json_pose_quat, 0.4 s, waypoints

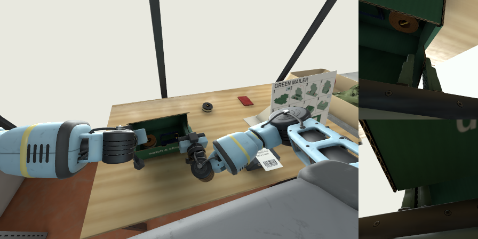R 529 -147 113, 100 -2 1, 2 100 2, 2. L 520 78 126, 70 0 -72, -3 100 -2, 16. Base. Head -15 46. Camera 185 -21 527, 67 -19 -72, -27 -96 0
{"right": {"position": [0.529, -0.147, 0.113], "rotation": [0.711, 0.013, 0.703, 0.003], "gripper": 0.002}, "left": {"position": [0.520, 0.078, 0.126], "rotation": [0.375, -0.018, 0.927, -0.005], "gripper": 0.016}, "base": [0.000, 0.000, 0.000], "head": [-0.269, 0.799]}

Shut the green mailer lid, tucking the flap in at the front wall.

{"right": {"position": [0.529, -0.148, 0.111], "rotation": [0.708, 0.015, 0.706, 0.004], "gripper": 0.000}, "left": {"position": [0.506, 0.082, 0.143], "rotation": [0.375, -0.022, 0.927, -0.003]}}
